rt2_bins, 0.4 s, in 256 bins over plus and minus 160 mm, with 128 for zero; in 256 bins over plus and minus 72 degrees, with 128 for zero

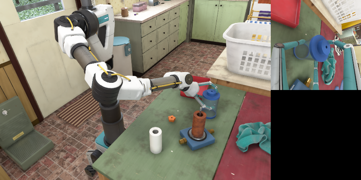R 632 142 113, 52 61 -60, 85 -34 40, 86, tips 0 -51 198, 39 22 198, -46 26 199. Camera 785 -776 771, -48 68 -56, 84 54 -7

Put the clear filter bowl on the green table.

0 128 128 129 128 128 128 147 129 97 133 156 144 135 88 153 140
